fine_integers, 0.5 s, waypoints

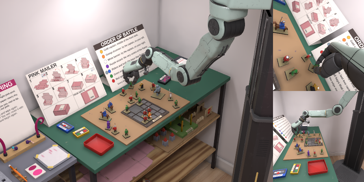R 519 -520 81, 3 -22 -98, 98 -19 7, 0, tips 20 41 149, 22 69 150, 8 52 83, -13 49 74. Base. Camera 287 1518 1370, 8 -83 -55, -100 -9 -1
51934,-51998,8086,22861,18624,-1722,14,1959,4128,14853,2208,6879,15031,832,5225,8256,-1337,4877,7365,0,0,0

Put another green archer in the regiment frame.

47107,-45936,11563,16511,24158,-807,0,2060,5084,14577,2371,5924,14703,834,5228,7682,-1339,5004,6924,-8,0,-4
